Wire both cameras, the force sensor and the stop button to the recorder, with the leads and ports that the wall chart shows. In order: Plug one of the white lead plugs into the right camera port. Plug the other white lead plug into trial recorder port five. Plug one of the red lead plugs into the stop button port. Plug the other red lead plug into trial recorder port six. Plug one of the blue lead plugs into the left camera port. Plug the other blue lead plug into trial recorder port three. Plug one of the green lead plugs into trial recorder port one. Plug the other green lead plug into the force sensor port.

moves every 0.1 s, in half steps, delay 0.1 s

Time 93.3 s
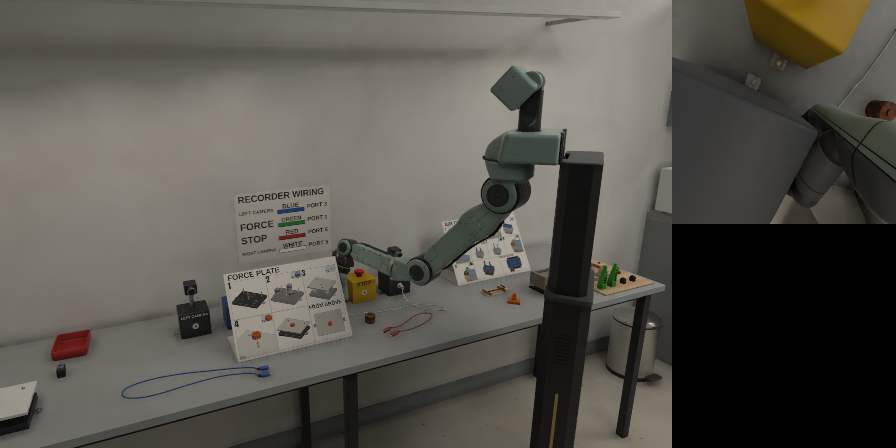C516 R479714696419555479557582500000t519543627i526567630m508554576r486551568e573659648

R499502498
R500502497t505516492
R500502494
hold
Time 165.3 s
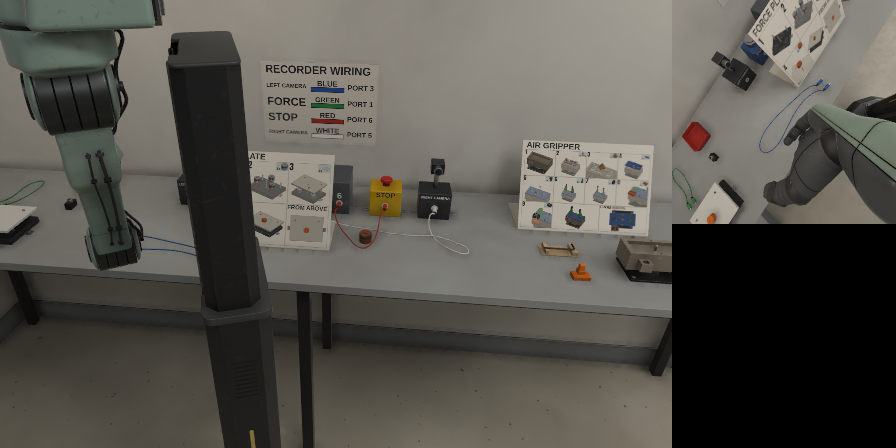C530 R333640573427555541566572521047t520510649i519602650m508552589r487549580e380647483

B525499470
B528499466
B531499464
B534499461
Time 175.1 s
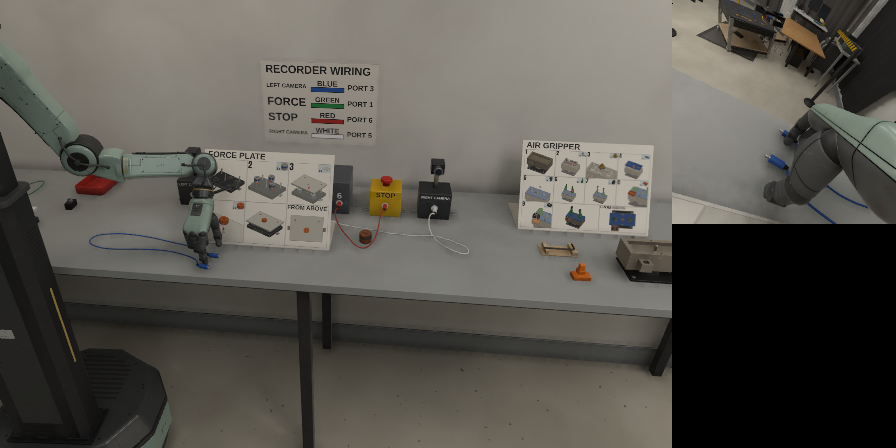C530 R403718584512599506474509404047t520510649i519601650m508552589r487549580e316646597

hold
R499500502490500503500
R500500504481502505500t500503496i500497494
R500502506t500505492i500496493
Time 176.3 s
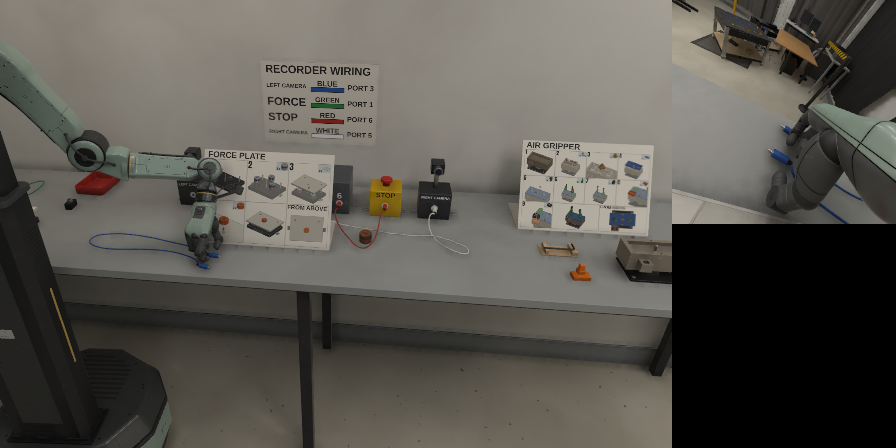C530 R403724585510600498473500404027t522524629i522588630m508552589r487549580e321643600

R500512500i500495500
Rt500502500i500495500
Rt500504500i500495500
Rt500505500i500496500
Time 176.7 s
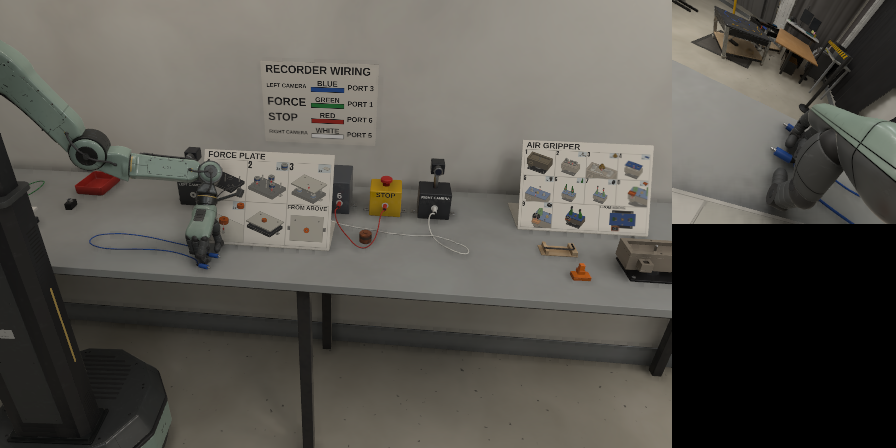C530 R403725585510599498473500404022t522526629i523583630m508552589r487549580e321643601

Ri500496501
Rt500503500i500496501
Rt500503500i500496501
Rt500503500i501495500
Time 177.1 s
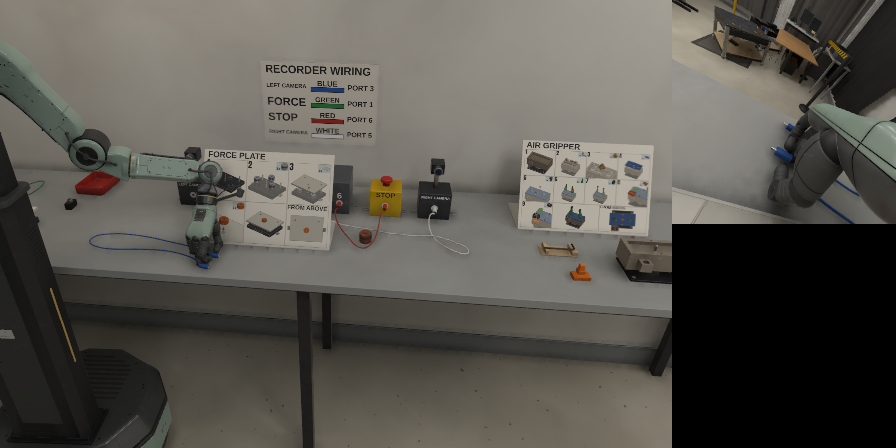C530 R403725585510599498473500404015t522531629i523578630m508552589r487549580e321643600

Rt500504500
Rt500504500i501496500
Ri500496501
Rt500503501i500496501
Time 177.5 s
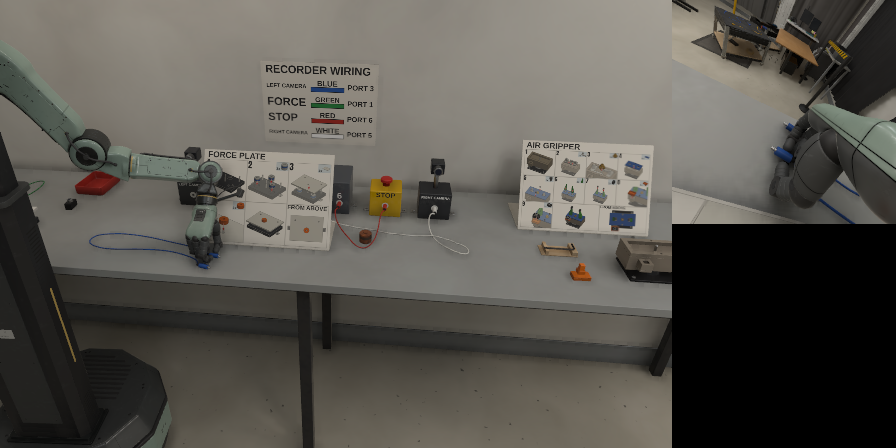C530 R403725585510599498473500404007t522536628i524573630m508552589r487549580e321643601

Rt500503501i500496501
Rt500504500i500496500
R498506499499500502500i501495500
Rt500500499i500499499
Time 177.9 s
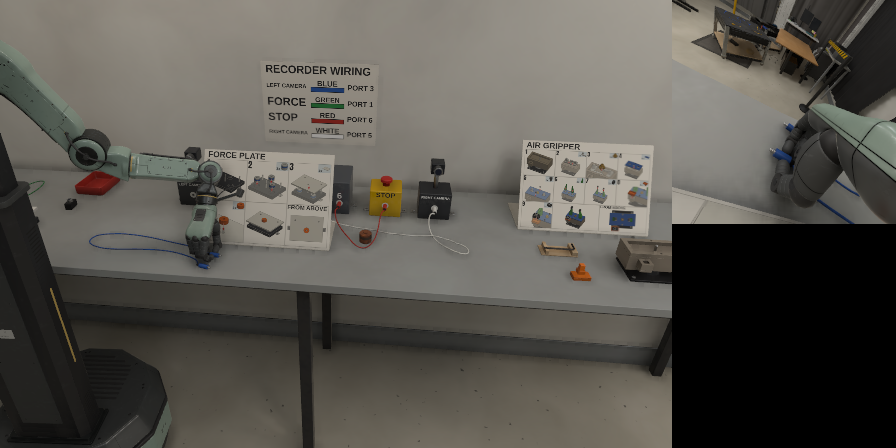C530 R403725585510599498473501404002t522538629i524569631m508552589r487549580e321643600

Rt501503498i501496498m500500498r500500498
Rt501507497i501494496m500500496r500500496
R497504501t501508497i501493497
Ri501493497m500500496r500500496
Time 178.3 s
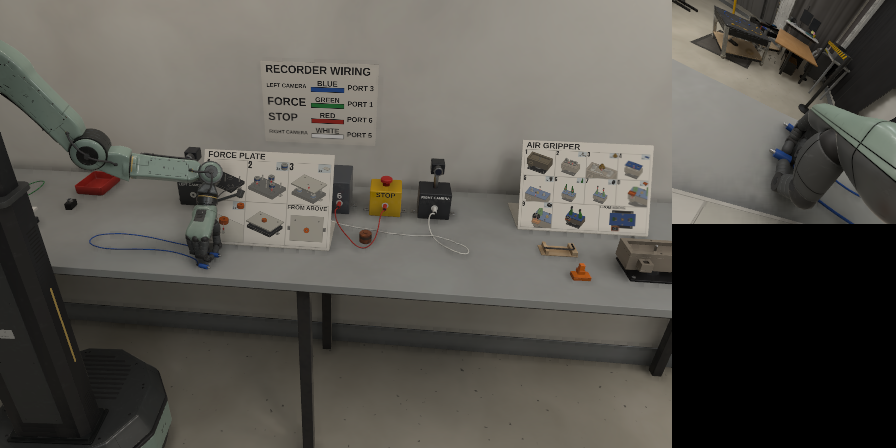C530 R403726585510600497473500404001t523540627i525567629m508552586r487549577e322642601

Rt500508498m500500496r500500497
Rm500500496r500500497
R497498501m500500496r500501497
R497492501
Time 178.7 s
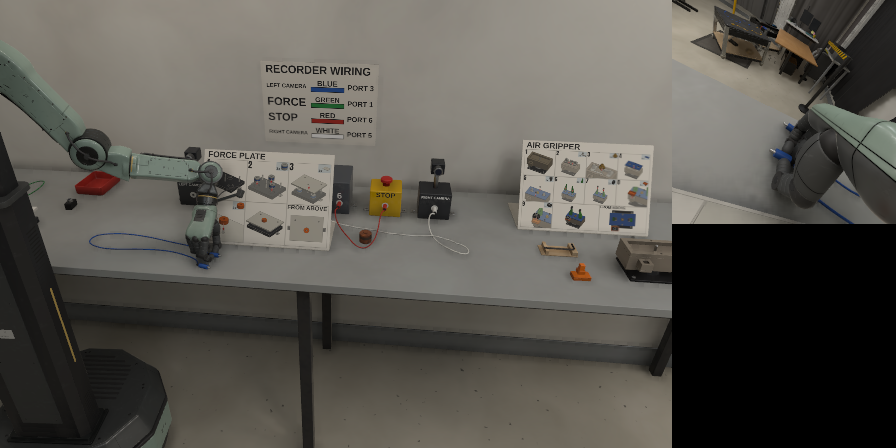C530 R403725585510599497473500404000t522540628i525567629m508552582r487549573e322642601

R496478500500498500500t501507497i501492496m500500496r500501497
R489466500502496501500
R477458504506492502500t502507497m500501497r500501497
R467452507507488503500
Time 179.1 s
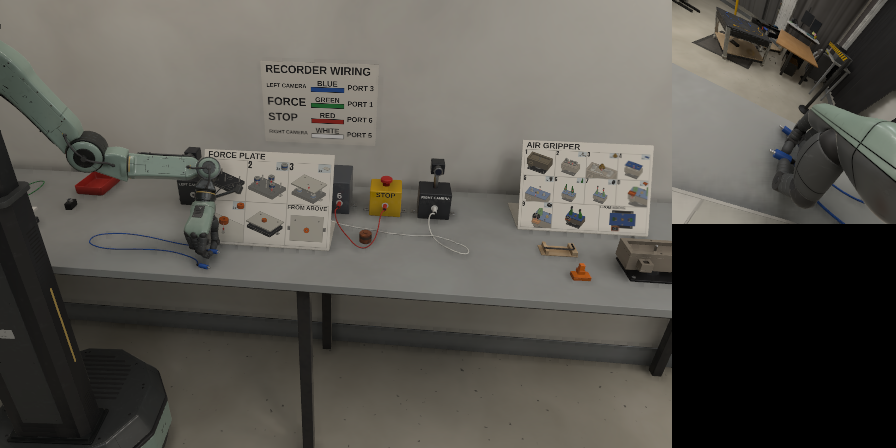C530 R402721585509600498474501403000t522540628i525567630m508553577r487550570e318645600

R456450508507484503500
R448452512507480503500
R445454515507476505500
R439452519507472505500
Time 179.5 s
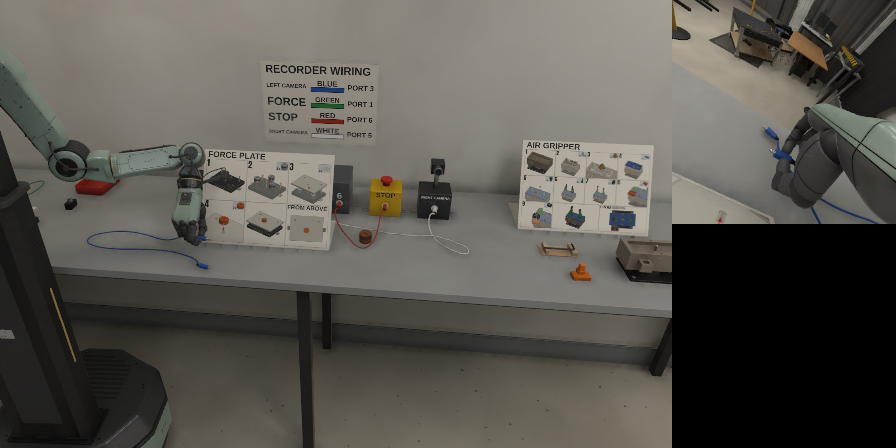C530 R393710587507600505486506401001t522540628i525567630m508553576r487551568e304651597

R435452524507468505500
R436456526505466504500
R439460530503464503500
R444466534503464503500
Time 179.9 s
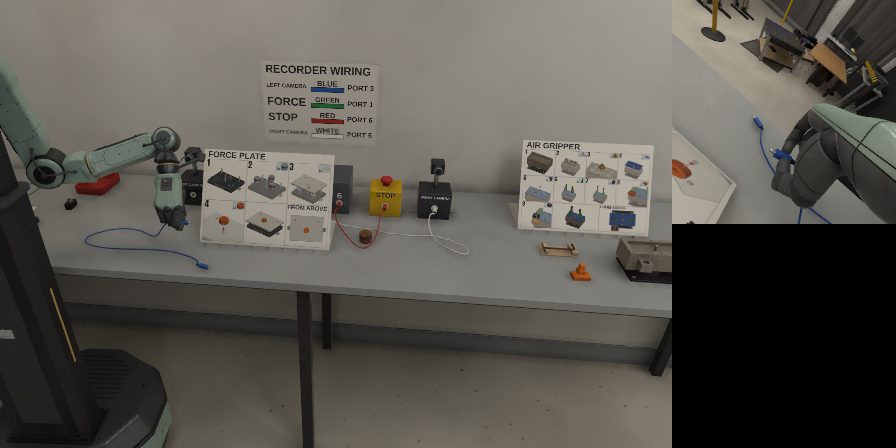C530 R379700592503599510509510401001t522540628i525567630m508553576r487551568e288655595

R451472537504464501500
R456480541506464502500
R459486544506464502500
R465492546504464501500
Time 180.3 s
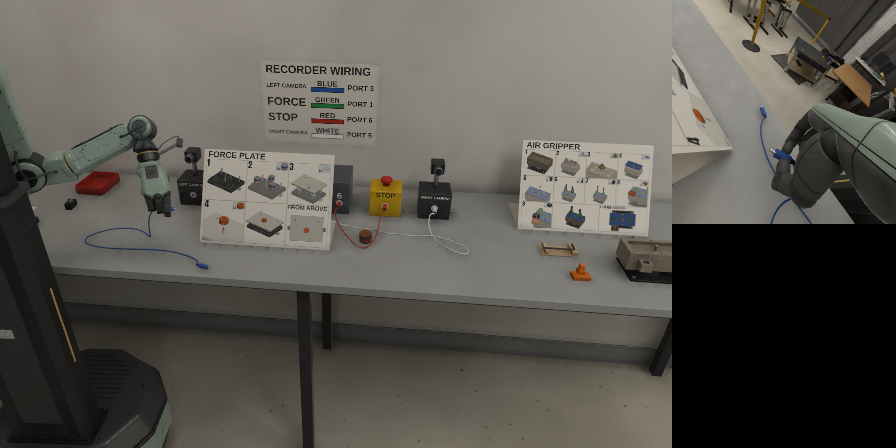C530 R368693601499599513535513407001t522540628i525567630m508553576r487551568e276657592

R470496548504466501500
R477504549504466501500
R483510549506466502500
R488516551506464502500
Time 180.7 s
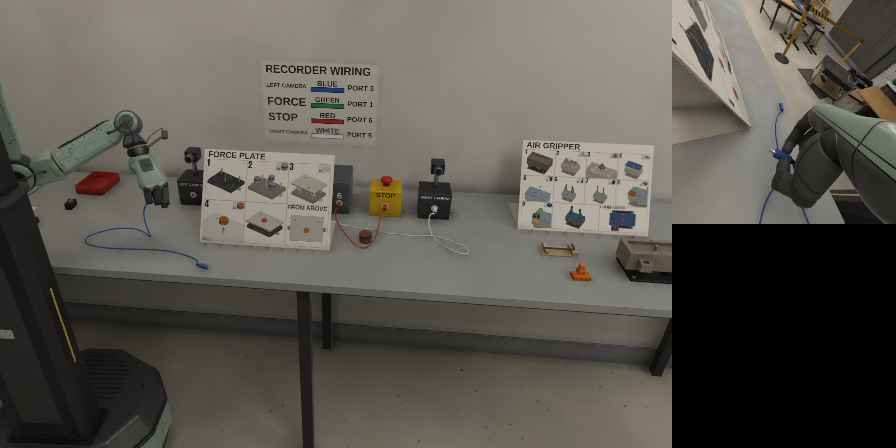C530 R361693611494599514558515420001t522540628i525567630m508553576r487551568e269657589

R493520551504464501500
R499526551504466501500
R506532552504466500500
R512536552504466500500
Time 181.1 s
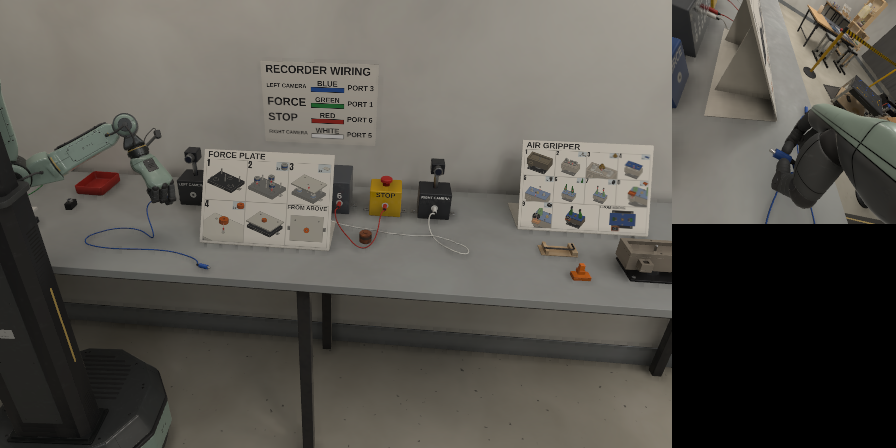C530 R359697623489598514577517439001t522540628i525567630m508553576r487551568e267657588

R516540552504464500500
R523544552505464498500
R525546551505466498500
R523542546503470497500
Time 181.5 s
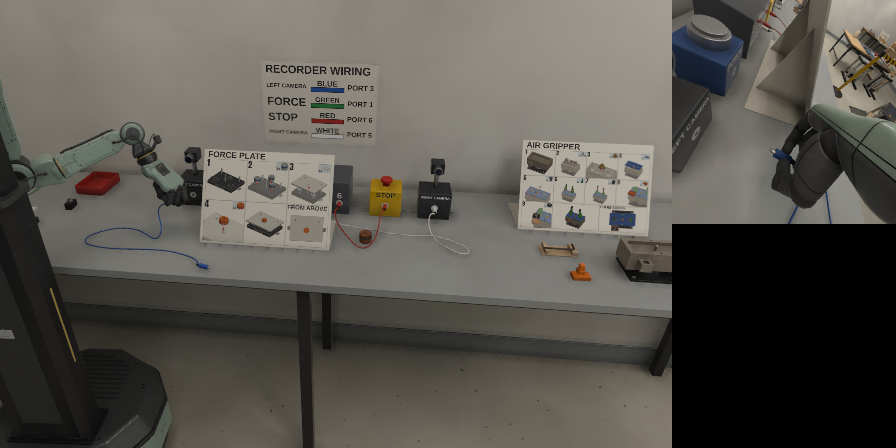C530 R362706634485598513591518463001t522540628i525567630m508553576r487551568e269657589

R520536538503476497500
R515526527503484499500
R509516516503490499500
R504508506
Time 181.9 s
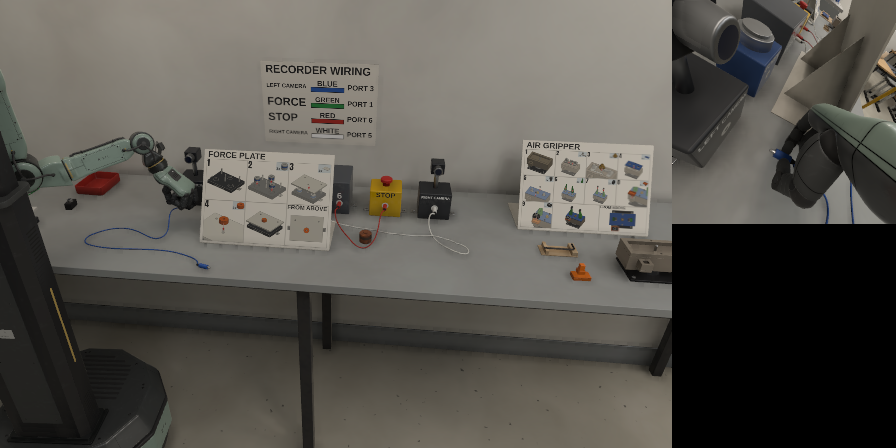C530 R366714643484598511596518481001t522540628i525567630m508553576r487551568e273657592

hold
hold
hold
hold
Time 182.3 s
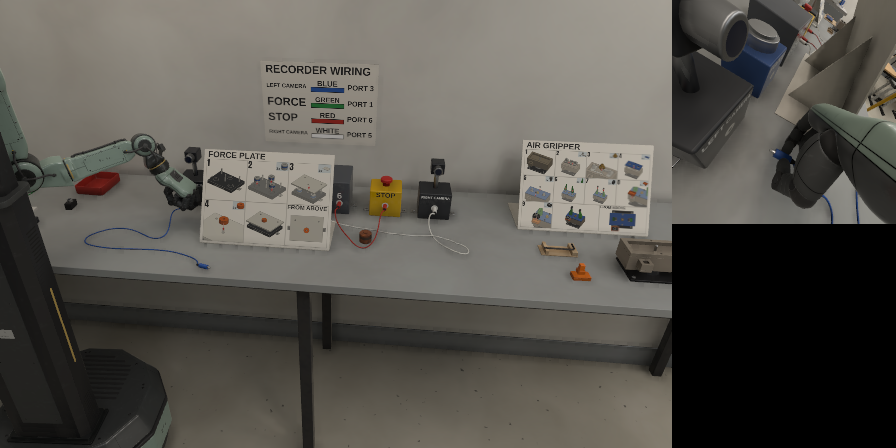C530 R367715643484598512597518483001t522540628i525567630m508553576r487551568e273657592

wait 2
R500500506
R501500513
R504502523500498500500
R505502532
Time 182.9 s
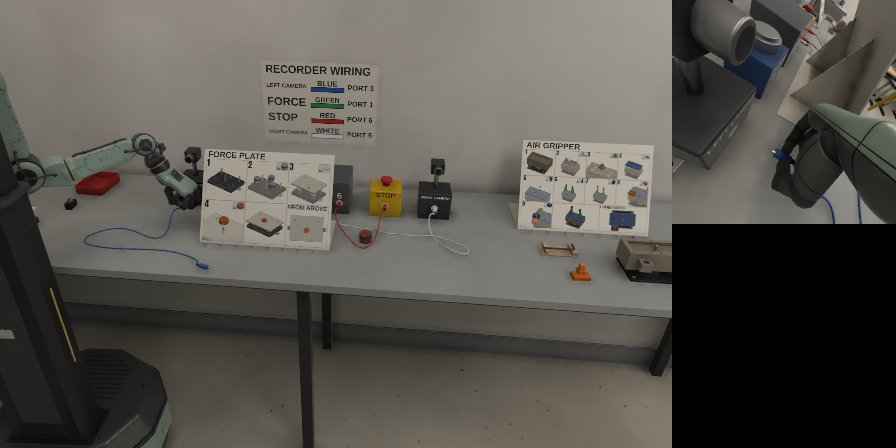C530 R367715645484598512597518483001t522540628i525567630m508553576r487551568e274657592

R506502539
R505502543498500499500
R505502543
R503502536
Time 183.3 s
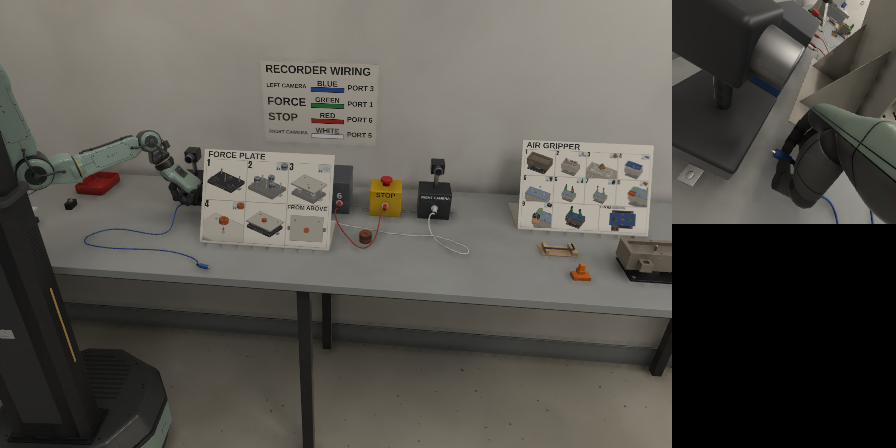C530 R368715654484598510597517483001t522540628i525567630m508553576r487551568e278657596

R503500525
R501500513
R502500507
hold
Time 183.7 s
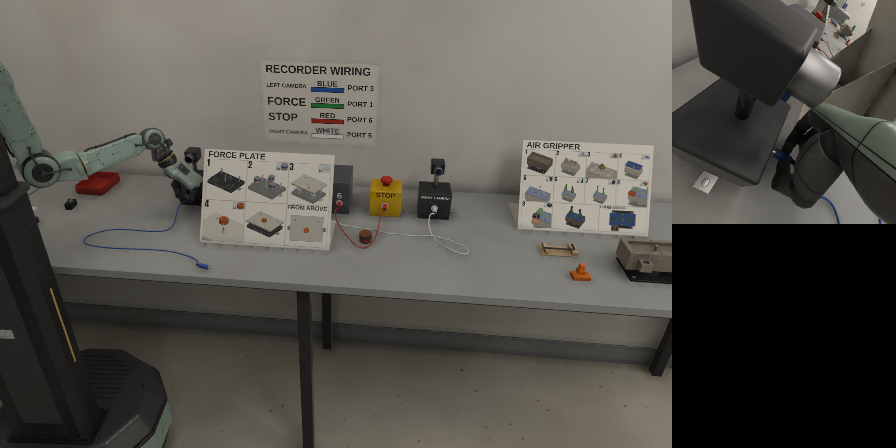C530 R369716659484598510597517483001t522540628i525567630m508553576r487551568e281656599

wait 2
R499500502
R500500506
R500500511
R500500511
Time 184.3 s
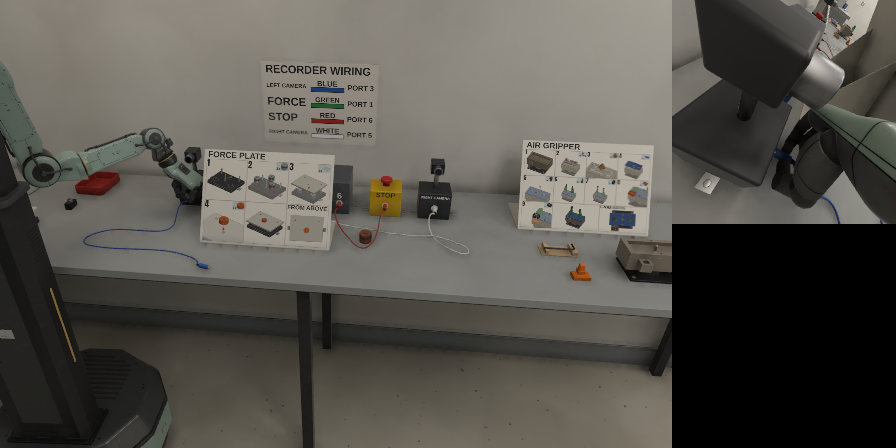C530 R369716660484598511597517483001t522540628i525567630m508553576r487551568e282656600

hold
R501500503
hold
hold
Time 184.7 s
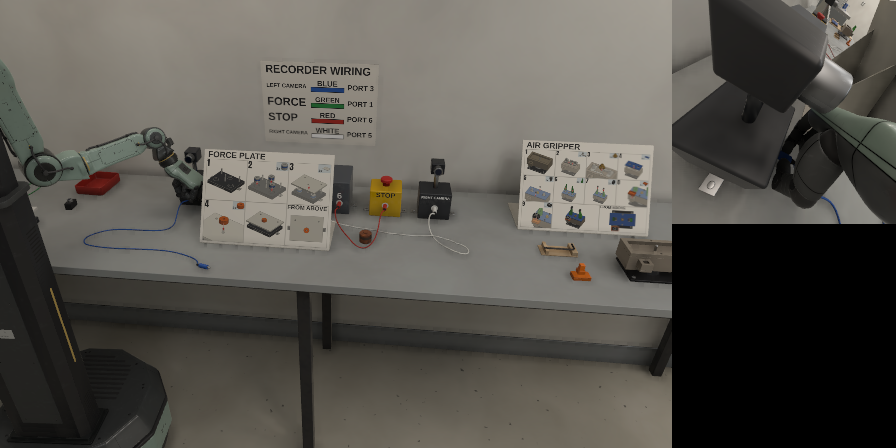C530 R369716661484598511597517483001t522540628i525567630m508553576r487551568e282656600

Rt502509496i502491495r500501500
Rt503515493i503486492
R500500504t503516492i503485491
R499500508499502502500t503517492i503484491
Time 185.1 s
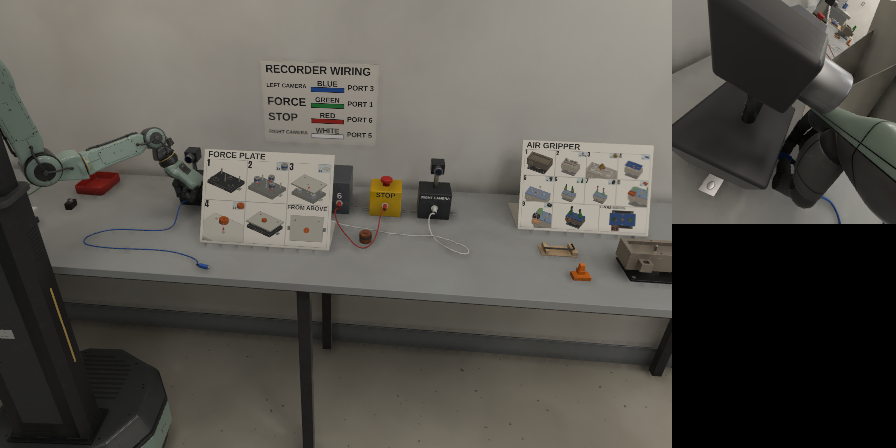C530 R369716661484598511597517483000t522541628i525567630m508553576r487552568e282656600

R498500510497506501500
R499498513498508499500t503515493
R500498517498508499500
R499500519499508502500
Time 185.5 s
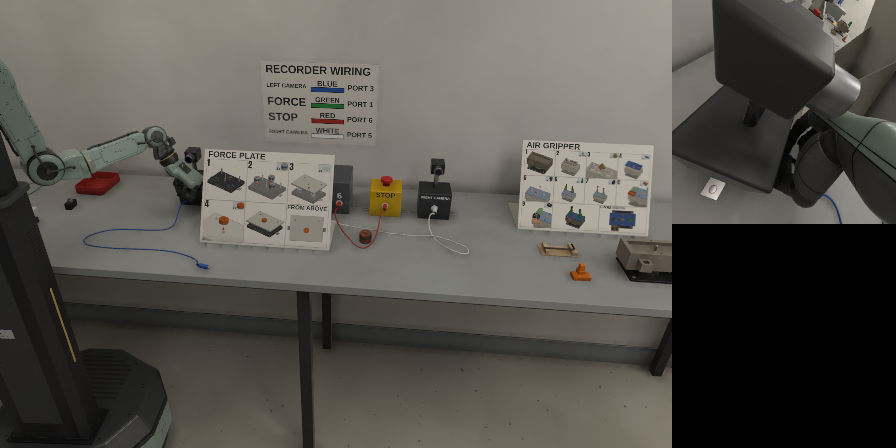C530 R369716662484598510596518478000t521542627i526567630m508553576r487552568e283656601

R498498521499508502500
R498498523498508499500
R498500523497506501500
R499500525
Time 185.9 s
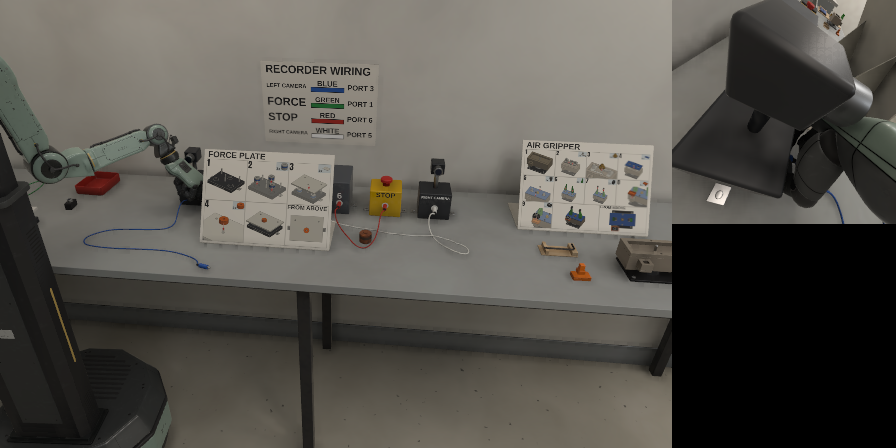C530 R369716663484598510594518471000t520543627i526568631m508553576r487552568e285655603

R501500526500500500500
R500500528
R499500530
R500500528
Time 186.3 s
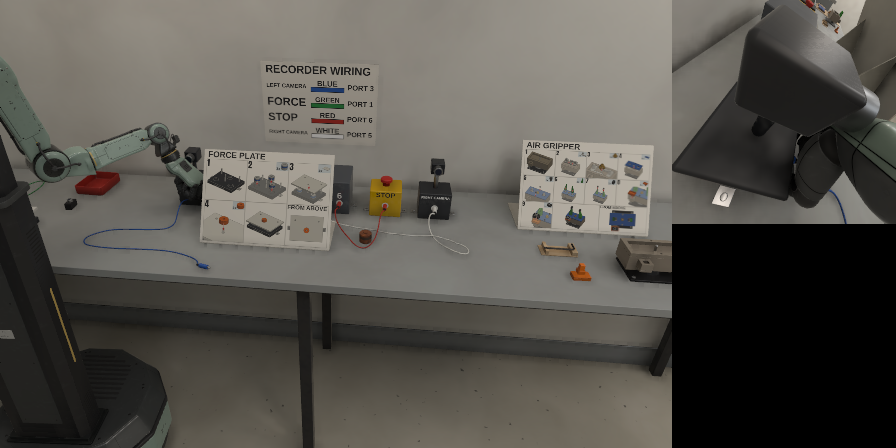C530 R369716665484598511594519470000t518543626i526568631m508553576r487552568e286655605

R499500523
R499500504
hold
hold
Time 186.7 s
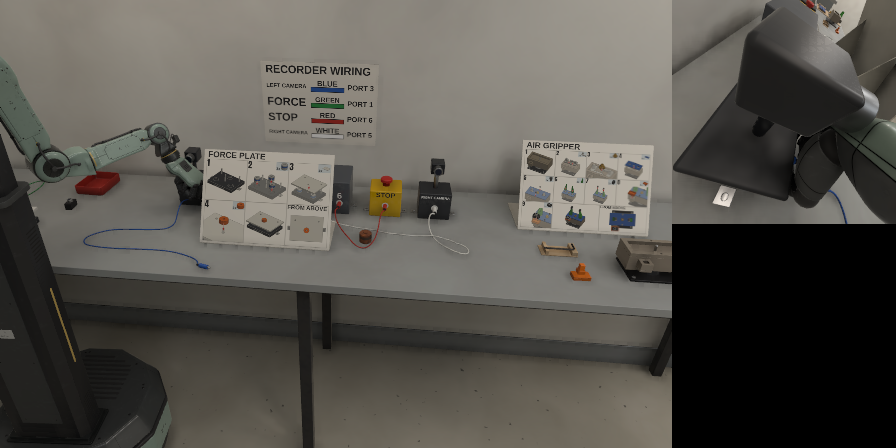C530 R369716665484598511594519471000t518543627i526568631m508553576r487552568e286655604

hold
R497502507500500500500
hold
R498500506
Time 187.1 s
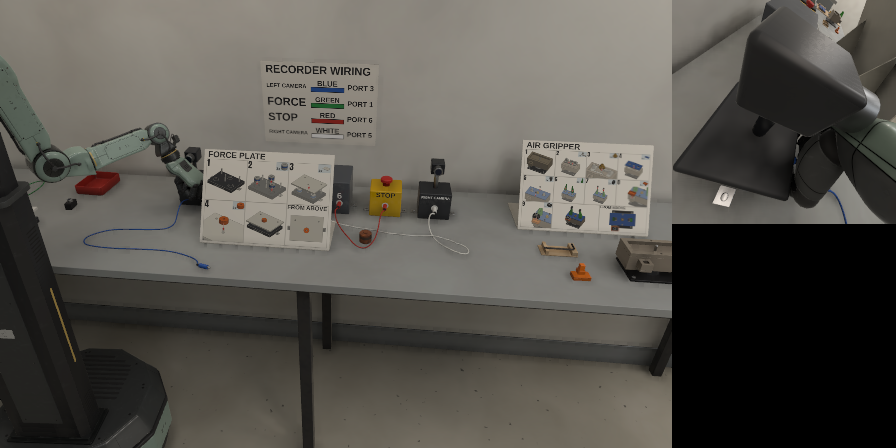C530 R369716665484598511594519470000t518543627i526568631m508553576r487552568e286655605

R497500503
R496500499
R497500497t505514493i502483490m500501500
R497500497
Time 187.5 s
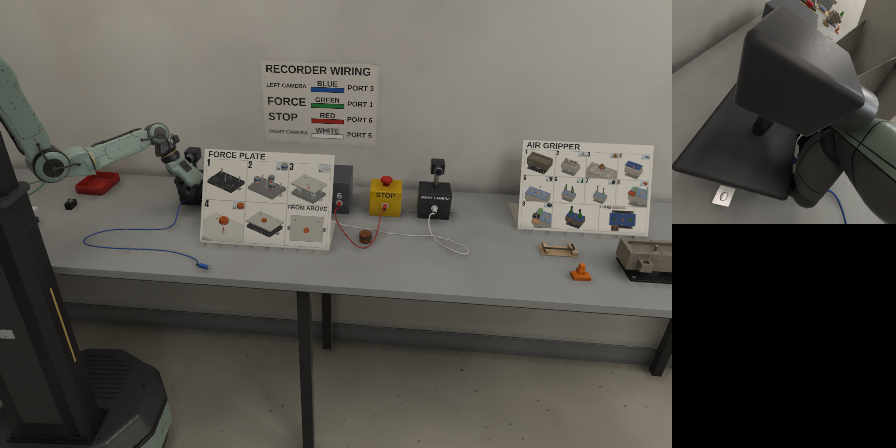C530 R369716664484598511594519471000t519543627i526567631m508554576r487552568e285655604

hold
hold
R497502501t503509496i502489494
R498502506t500502499i500498499
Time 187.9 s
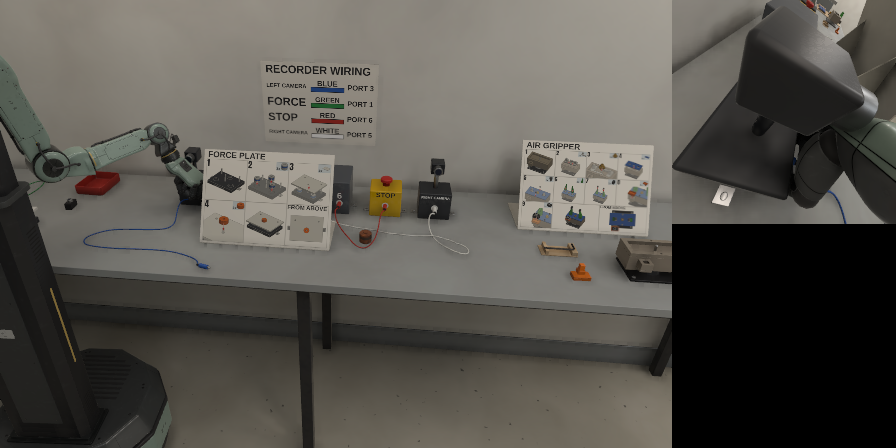C530 R369716665484598511594519471000t519542627i525567631m508554576r487552568e286655604

R498500506t500499500i500501500
hold
Rt501499500
Rt501499500i500500499
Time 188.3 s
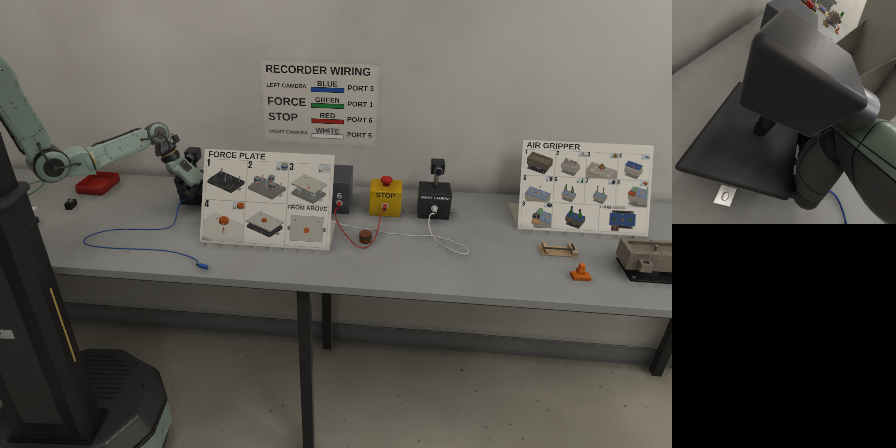C530 R369716665484598511594519471001t518541627i524570631m508554576r487552568e286655605

R497498501t502495501i500503500
R498494499t503491502i499509499m500499505r500498505
R501486496t505490503i499509499m500499507r500499506
R503480493t505493502i499505500m500500507r500499506
R503476486t506496501i500500501m500500507r500499506
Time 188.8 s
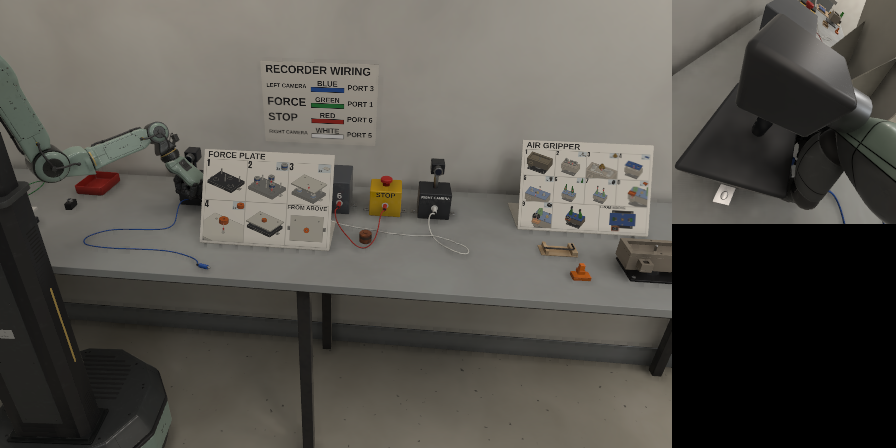C530 R369714664484598511594519471012t519534628i524577630m508553580r487550572e285655604

R502474479m500499506r500498505
R501476466m499499505r500499504
R499478454t499503500
R498482450t498505500m500500501
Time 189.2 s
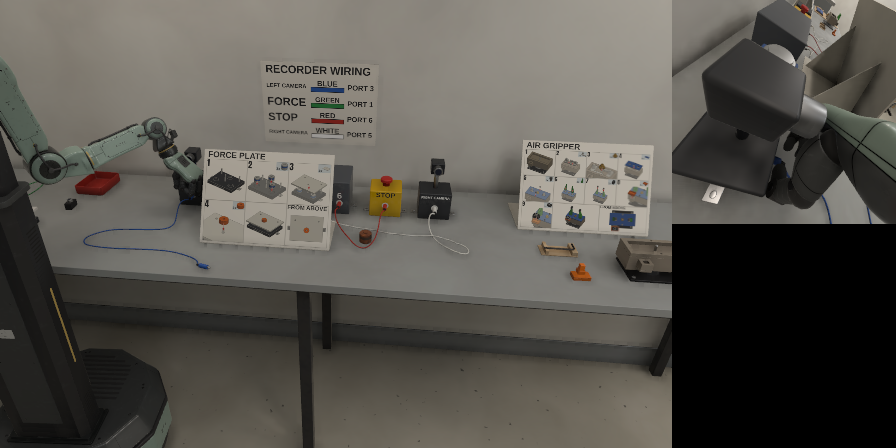C530 R369709660484598511594519471016t525530629i523578631m508552588r487548578e284655602

R499486452t498505499
R499490463
R500494478t499501500
R499498491
